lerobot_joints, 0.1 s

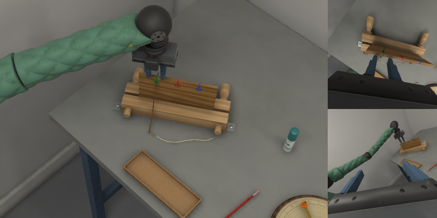R joints 26 38 -4 131 -79 67 -1, 613 -168 1210, 22 96 -17, 89 -27 -37, 110. L joints 68 36 -52 71 -118 102 64, 976 364 994, 6 1 -100, 63 -77 3, 28. Torso joints 696. Camera 386 -317 2165, 38 41 -83, 77 -64 3
{"right_j1.pos": 26.3, "right_j2.pos": 37.6, "right_j3.pos": -3.8, "right_j4.pos": 130.9, "right_j5.pos": -79.4, "right_j6.pos": 67.0, "right_j7.pos": -0.6, "right_grip.pos": 100, "left_j1.pos": 67.6, "left_j2.pos": 36.3, "left_j3.pos": -52.4, "left_j4.pos": 71.1, "left_j5.pos": -117.9, "left_j6.pos": 101.8, "left_j7.pos": 64.1, "left_grip.pos": 26, "t1.pos": 695.7}

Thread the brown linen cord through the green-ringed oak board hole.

{"right_j1.pos": 26.3, "right_j2.pos": 37.6, "right_j3.pos": -3.8, "right_j4.pos": 130.9, "right_j5.pos": -79.4, "right_j6.pos": 67.0, "right_j7.pos": -0.6, "right_grip.pos": 100, "left_j1.pos": 66.4, "left_j2.pos": 38.4, "left_j3.pos": -51.8, "left_j4.pos": 74.3, "left_j5.pos": -121.9, "left_j6.pos": 94.5, "left_j7.pos": 65.4, "left_grip.pos": 26, "t1.pos": 695.6}
